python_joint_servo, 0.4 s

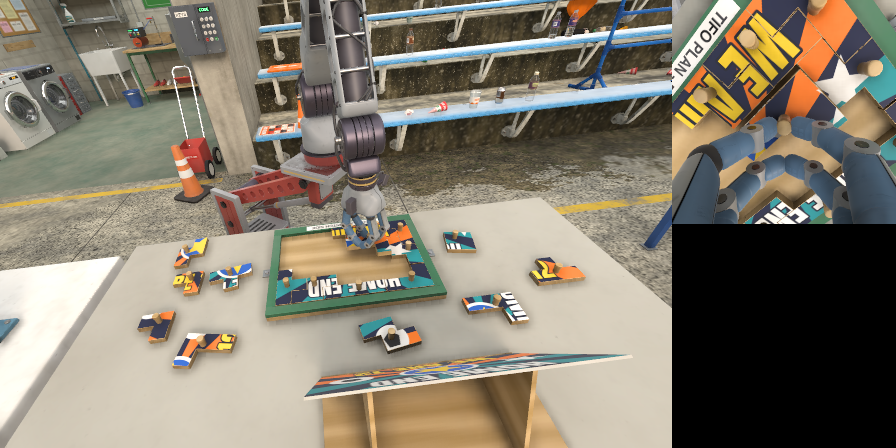R joints 44 29 127 1 24 -40, 591 -294 866, 0 1 -100, 100 -8 0, 8, tips 19 -12 146, 18 13 146, -18 6 144, -18 -5 144. Torso joints 414. Base. Camera 872 -768 1335, -48 63 -61, 83 55 -8
arm.servo_j([0.762, 0.507, 2.217, 0.020, 0.425, -0.697])
arm.gripper.move(0.008)
arm.move_thumb(0.019, -0.012, 0.146)
arm.move_index(0.018, 0.013, 0.146)
arm.move_middle(-0.018, 0.006, 0.144)
arm.move_ring(-0.018, -0.005, 0.144)
torso.move(0.414)
base.move(0.000, 0.000, 0.000)

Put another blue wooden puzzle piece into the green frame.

arm.servo_j([0.779, 0.551, 2.206, 0.075, 0.412, -0.764])
arm.gripper.move(0.000)
arm.move_thumb(0.019, -0.001, 0.142)
arm.move_index(0.018, -0.002, 0.139)
arm.move_middle(-0.018, -0.003, 0.140)
arm.move_ring(-0.018, 0.003, 0.139)
